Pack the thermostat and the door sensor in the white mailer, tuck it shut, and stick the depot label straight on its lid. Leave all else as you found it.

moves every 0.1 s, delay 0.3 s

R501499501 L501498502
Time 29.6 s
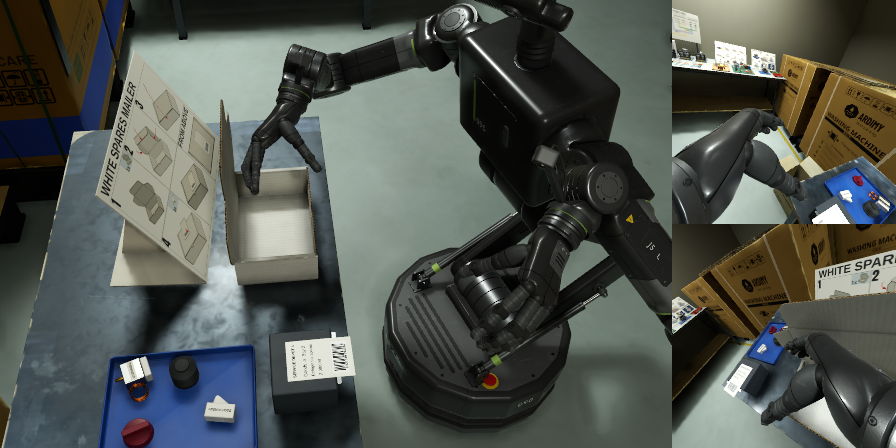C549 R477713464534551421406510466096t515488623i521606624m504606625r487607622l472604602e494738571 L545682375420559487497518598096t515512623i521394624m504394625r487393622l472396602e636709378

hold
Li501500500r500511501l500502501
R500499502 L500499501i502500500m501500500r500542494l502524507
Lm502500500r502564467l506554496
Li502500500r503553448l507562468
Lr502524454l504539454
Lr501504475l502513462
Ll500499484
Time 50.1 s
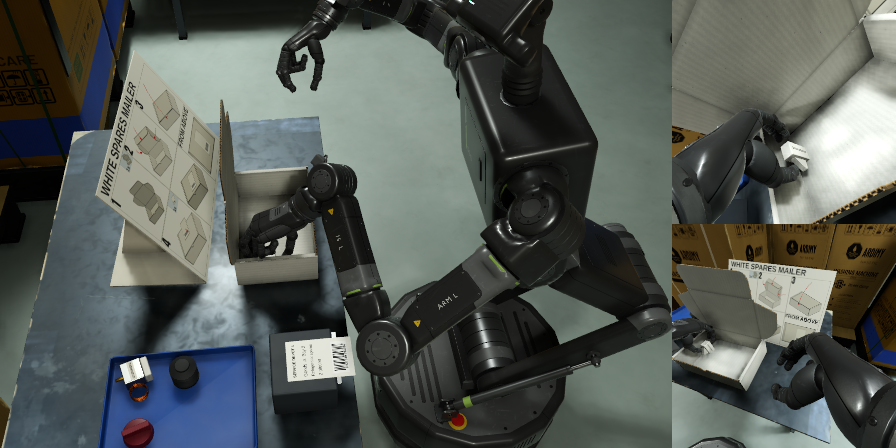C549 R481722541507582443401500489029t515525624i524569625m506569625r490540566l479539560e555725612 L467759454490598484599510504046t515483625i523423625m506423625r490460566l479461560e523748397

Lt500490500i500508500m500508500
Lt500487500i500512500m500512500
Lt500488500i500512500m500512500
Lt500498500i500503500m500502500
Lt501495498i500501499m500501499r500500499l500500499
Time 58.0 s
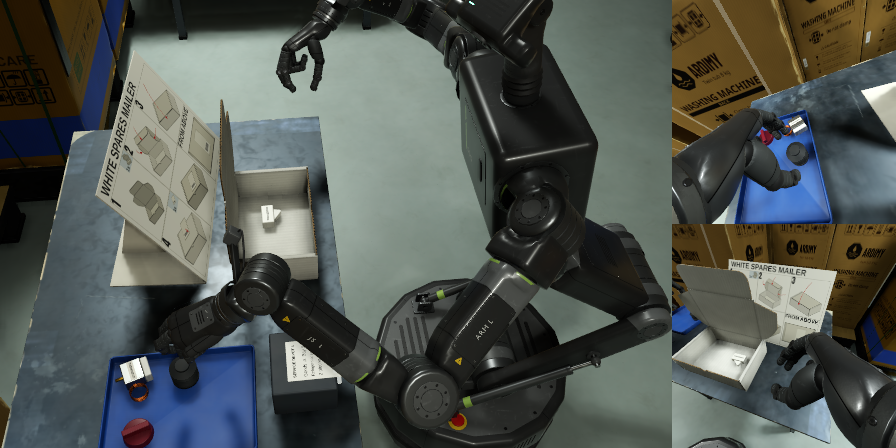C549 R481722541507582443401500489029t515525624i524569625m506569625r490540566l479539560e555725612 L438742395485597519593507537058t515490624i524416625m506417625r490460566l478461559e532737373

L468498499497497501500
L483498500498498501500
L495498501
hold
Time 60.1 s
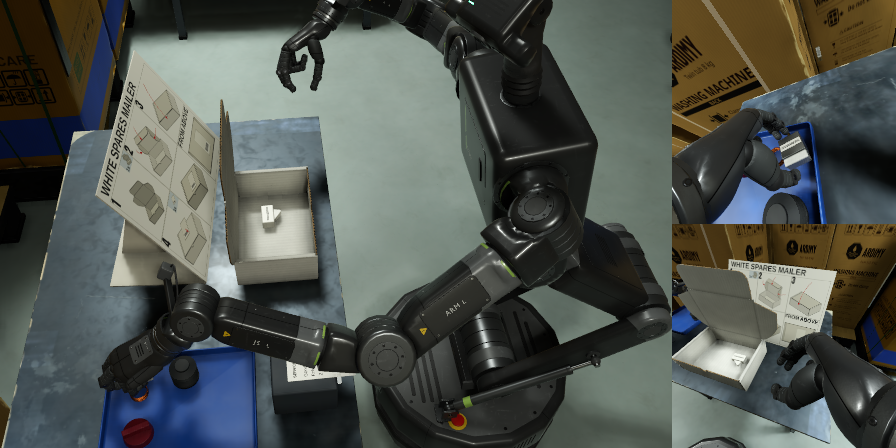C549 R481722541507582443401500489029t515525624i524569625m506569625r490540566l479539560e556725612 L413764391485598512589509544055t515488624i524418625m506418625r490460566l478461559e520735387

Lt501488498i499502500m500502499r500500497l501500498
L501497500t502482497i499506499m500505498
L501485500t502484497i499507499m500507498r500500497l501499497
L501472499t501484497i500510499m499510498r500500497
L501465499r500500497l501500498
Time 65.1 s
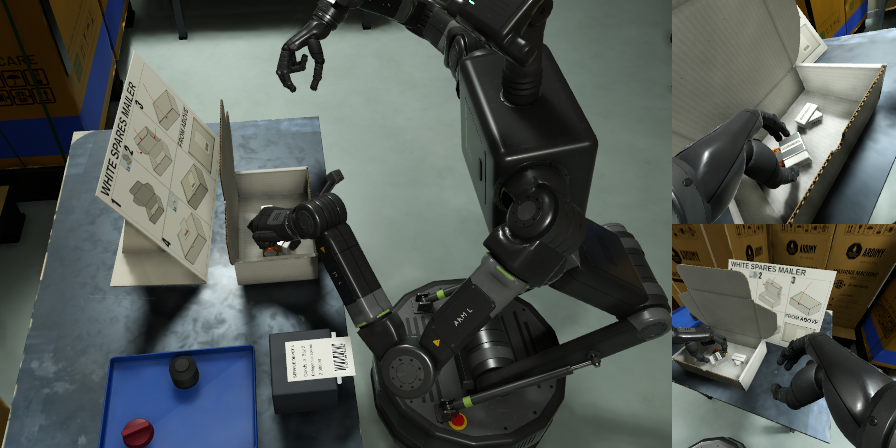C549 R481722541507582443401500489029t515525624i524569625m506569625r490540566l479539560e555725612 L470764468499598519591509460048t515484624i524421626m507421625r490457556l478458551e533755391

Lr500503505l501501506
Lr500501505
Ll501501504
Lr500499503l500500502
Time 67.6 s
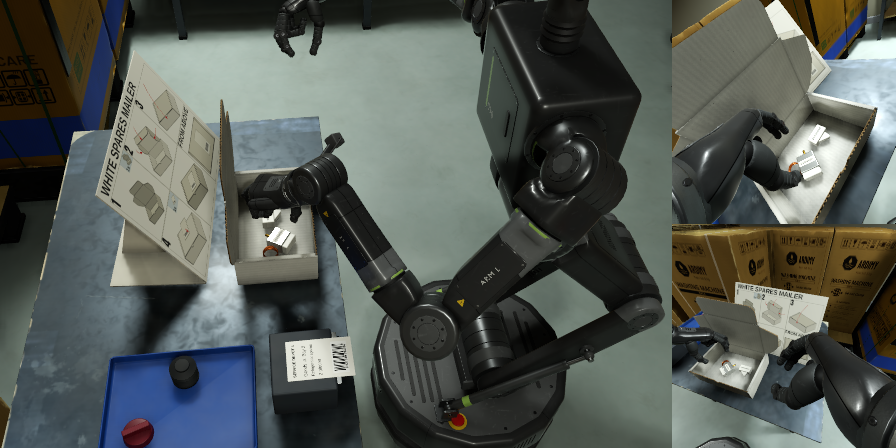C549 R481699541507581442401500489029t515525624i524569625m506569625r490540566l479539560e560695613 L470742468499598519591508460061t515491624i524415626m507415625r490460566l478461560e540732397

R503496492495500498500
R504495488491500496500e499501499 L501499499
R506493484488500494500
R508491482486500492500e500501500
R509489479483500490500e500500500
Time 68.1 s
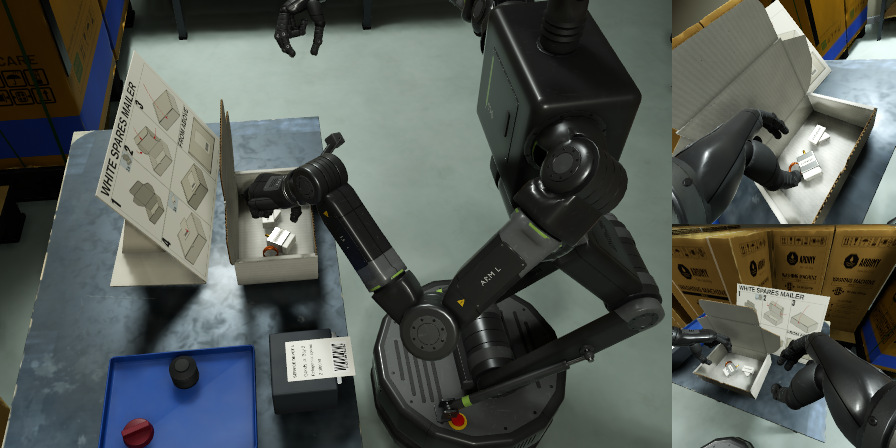C549 R482699539508579440401501489029t515525624i524569625m506569625r490540566l479539560e559695613 L470742468499598519591508460061t515491624i524415626m507415625r490460566l478461560e540732397

R510486477480500488500e500501500
R511482477478501485500e499504499
R511479477475501482500e499504498
R510476477473501480500e499504498
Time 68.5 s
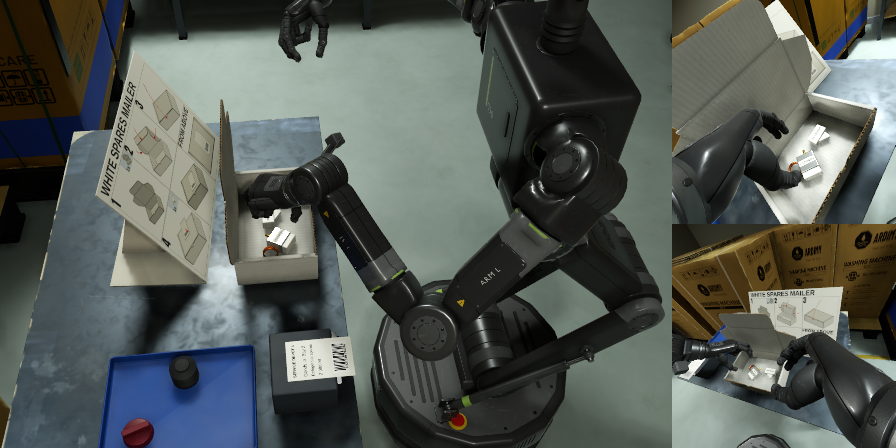C549 R485695531517564425401511487029t515525624i524569625m506569625r490540566l479539560e559695613 L470742468499598519591508460061t515491624i524415626m507415625r490460566l478461560e540732397

R509473480472501477500e498505498
R507470483470500474500e497504498
R504468486469500471500e498505498
R500467490468501467500e499506498
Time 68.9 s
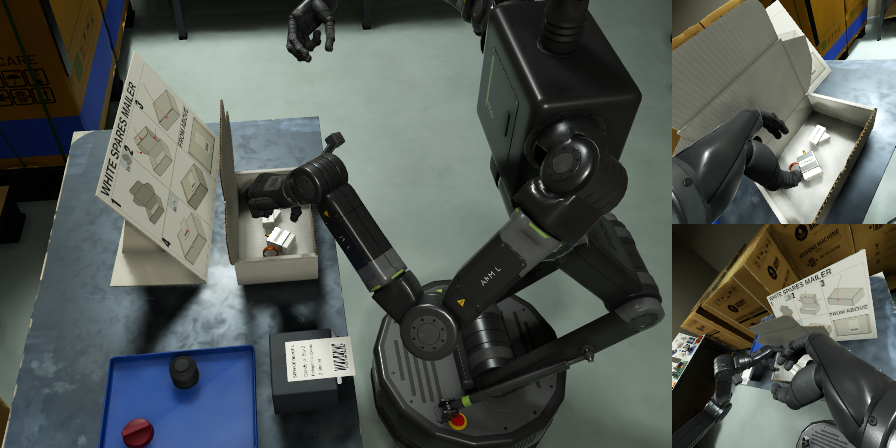C549 R490685521528527408407531481029t515525624i524569625m506569625r490540566l479539560e559697613 L470741468499598519591509460061t515491624i524415626m507415625r490460566l478461560e540732397

R496468495467500464500e498507497
R490469500467499461500e498507498
R485473504467498459500e497506497
R480479508466498456500e498506497
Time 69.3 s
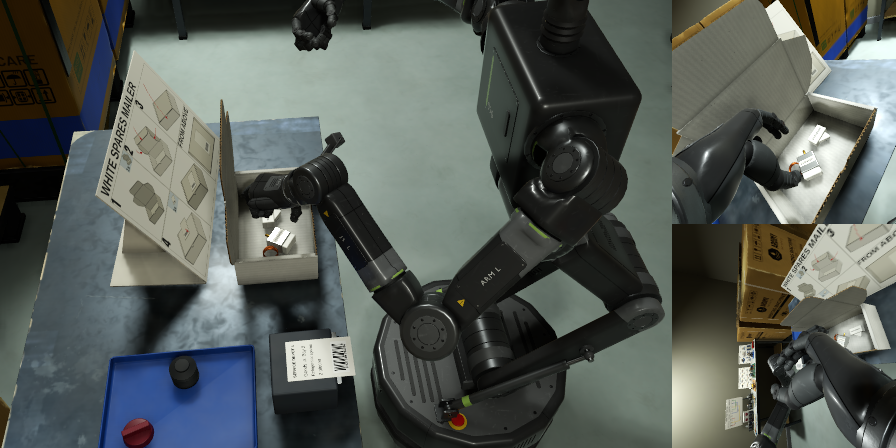C549 R492670515526472408426556462029t515525624i524569625m506569625r490540566l479539560e558699612 L470741468499598519591509460061t515491624i524415626m507415625r490460566l478461560e540732397

R474485511466497453500e498507497
R468493514465496450500e497507497
R464502516464495447500e497507497
R462513516462494444500e497508496
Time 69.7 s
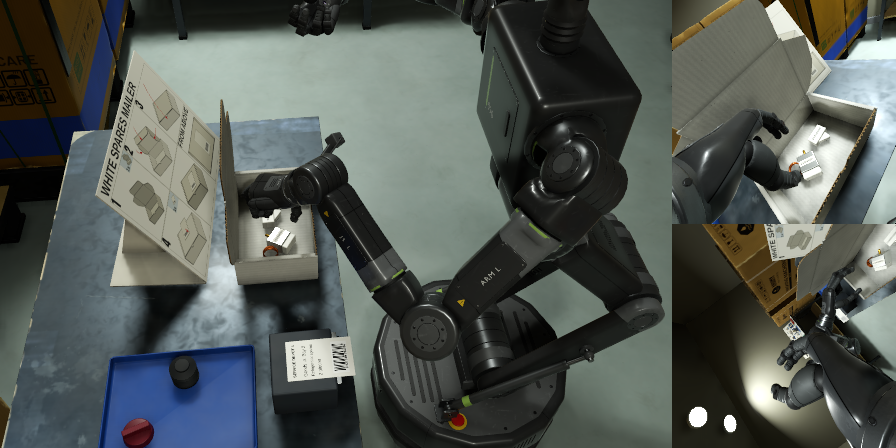C549 R484656518493424435467563430029t515525624i524569625m506569625r490540566l479539560e557701611 L470741468499598519591509460061t515491624i524415626m507415625r490460566l478461560e540732397

R462522515461494441500e497508496
R466531513460493440500e497507496
R472535510460494443500
R479535506462495447500
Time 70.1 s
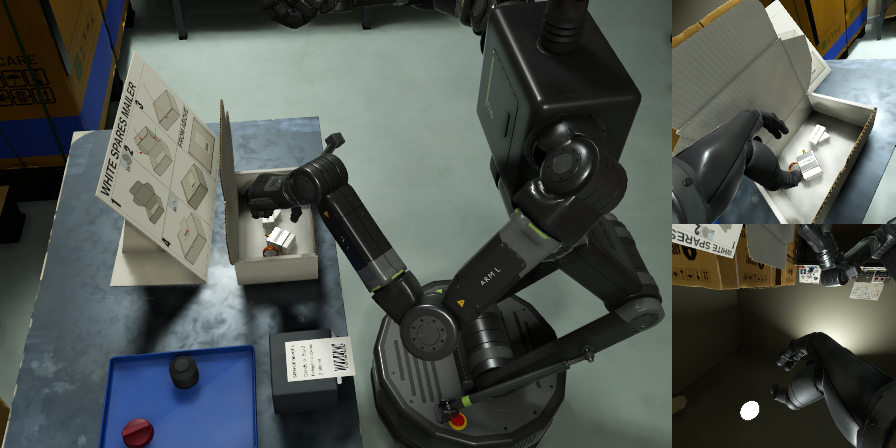C549 R466657527433430474512525404029t515525624i524569625m506569625r490540566l479539560e555704609 L470742468499598519591508460061t515491624i524415626m507415625r490460566l478461560e540732397

R485533504464496450500
R491529503467498455500e497504497
R495526503468500458500e497504497
R498523502469502461500e497504497
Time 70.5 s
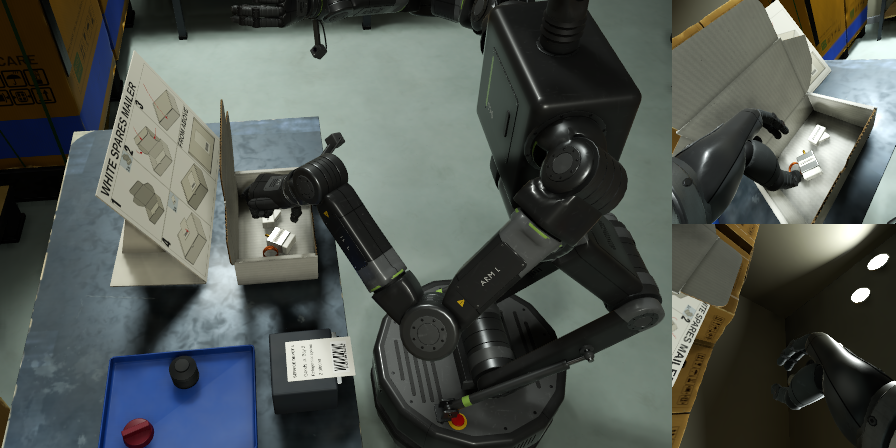C549 R451675532401498488512455412029t515525624i524569625m506569625r490540566l479539560e553707607 L470742468499598519591508460061t515491624i524415626m507415625r490460566l478461560e540732397

R500520501470503462500e497503498
R503519502472504462500e497502498
R507519503474505462500e498499500
R511518505477506462500
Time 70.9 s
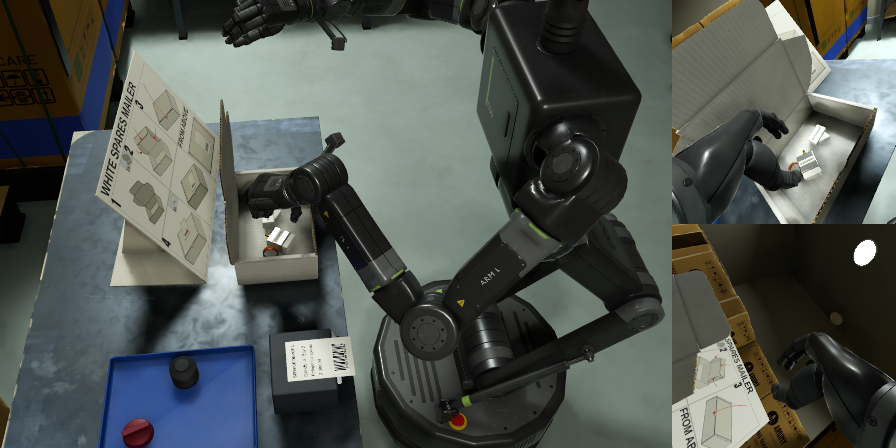C549 R449689533417550474471423442029t515525624i524569625m506569625r490540566l479539560e552709606 L470742468499598519591508460061t515491624i524415626m507415625r490460566l478461560e540732397

R514516507482506464500
R517513509487505468500
R519510510492504472500e503488506
R520507510495503476500e503489505
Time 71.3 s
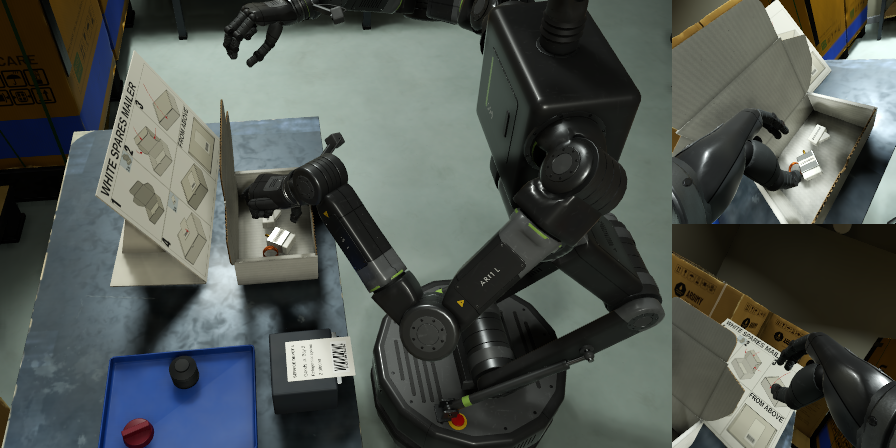C549 R453699534452575454426437474029t515525624i524569625m506569625r490540566l479539560e551708606 L470742468499598519591508460061t515491624i524415626m507415625r490460566l478461560e540732397

R520504509497502479500e504488506
R519503507498501482500e503488505
R517501506499501485500e502490504
R515500505499500488500
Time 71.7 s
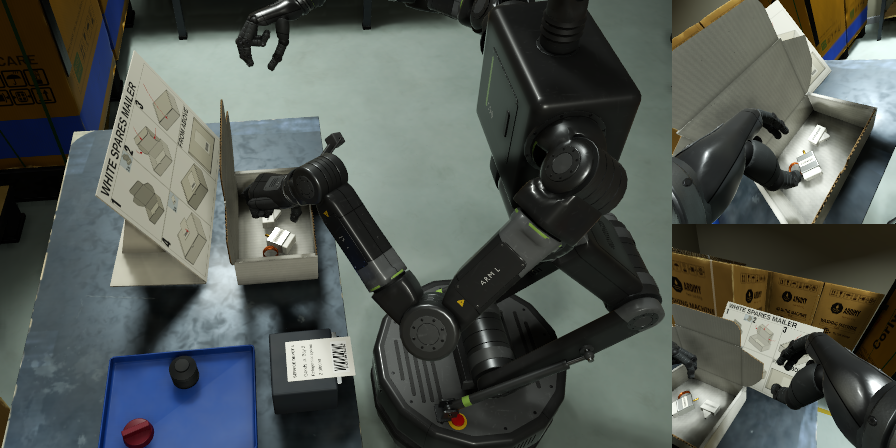C549 R461705538483582445405472487029t515525624i524569625m506569625r490540566l479539560e552703609 L470741468499598519591509460061t515491624i524415626m507415625r490460566l478461560e540732397

R512499503499500491500
R508498502500500494500
hold
R502499500500500499500
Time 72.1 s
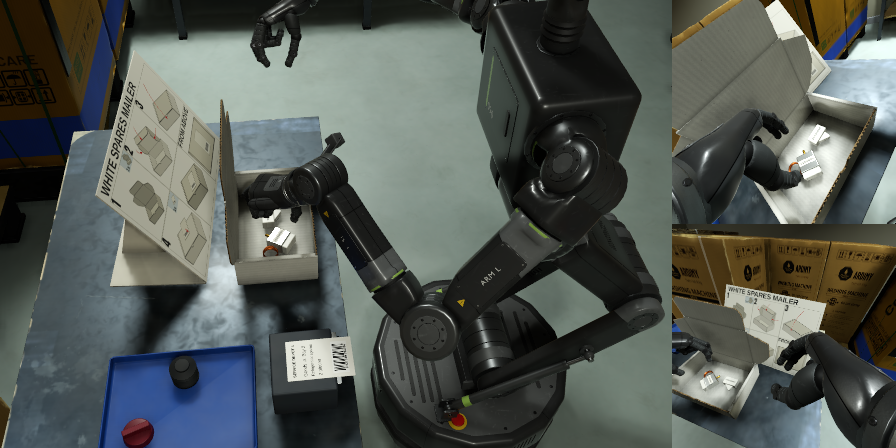C549 R469706541502582443401494489029t515525624i524569625m506569625r490540566l479539560e554699611 L470742468499598519591508460061t515491624i524415626m507415625r490460566l478461560e540732397

hold
hold
R493500494 L502491490t500499500i500501500m500501500
R484501488 L504482480t500493500i500506500m500507500
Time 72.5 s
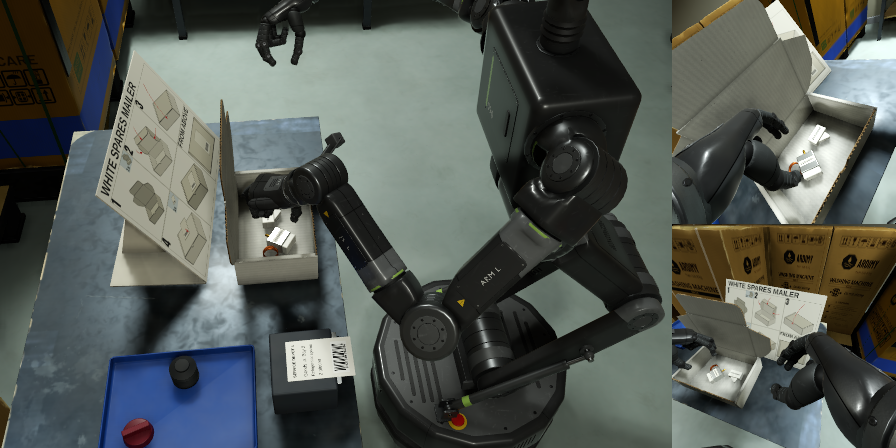C549 R471706542506582443401500489029t515525624i524569625m506569625r490540566l479539560e554697611 L470742468499598519591508460061t515491624i524415626m507415625r490460566l478461560e540732397

R475502481 L505473470t500488500i500512500m500512500
R469503477 L507467464t500488500i500512500m500512500
R467504475 L508464461t500494500i500504500m500503500
R468505476 L508465462t500496499i499502499m500502499
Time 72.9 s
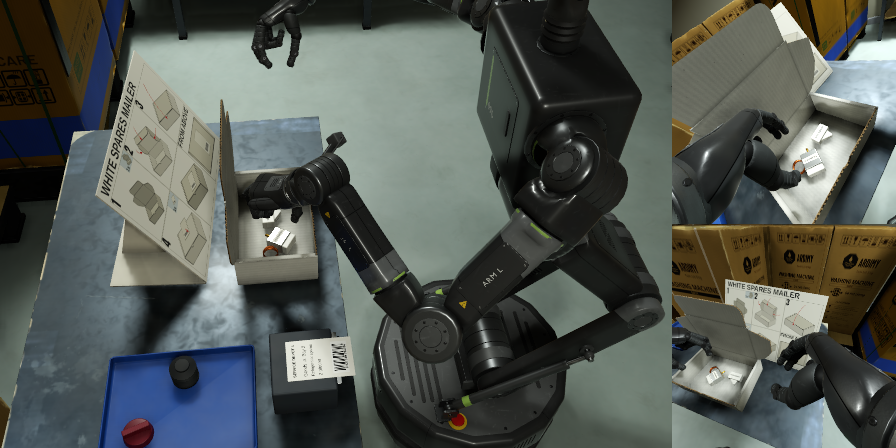C549 R468707540506582443401500489029t515525624i524569625m506569625r490540566l479539560e550700609 L471738464499598519591509461058t515490624i524417626m507417625r490460566l478461560e540731394

R469506476 L506470467t500501500i500503500m500503500
R470507477 L504475472501500500500t500497500i500504500
R475507480 L502479475504496499500i500501500m500501500
R482505486 L500483477507492497500t501489498i499504499m500504499r500500498l500500498
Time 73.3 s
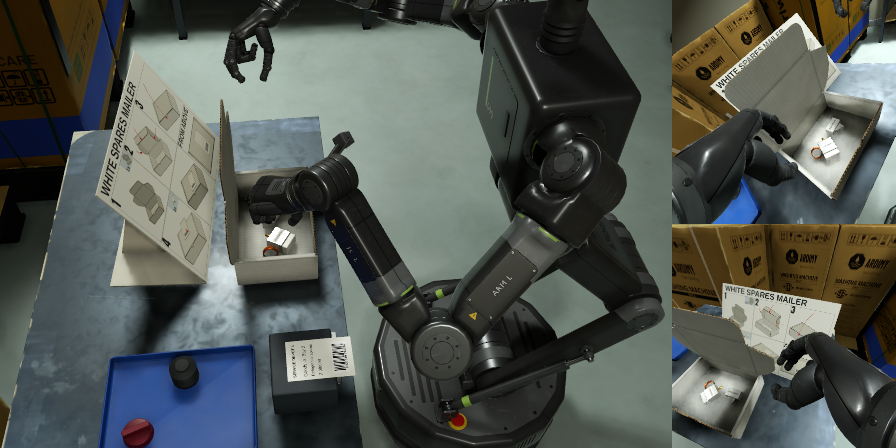C549 R454709530507582443401500489029t515525624i524569625m506569625r490540566l479539560e534707597 L474724449499598519591509461038t515479624i524426625m507426625r490460566l478461560e541724384

R492502492 L498486480509490496500t500501500i500501500m500501500r500500501l501500500
L496489482510488496500t500496499i500504499m500504499r500500499l501500500
R501499500 L493492484511486496500t500503501i500499501m500499501r500500501
R501499500501500500500 L490494485512486496500t500501501
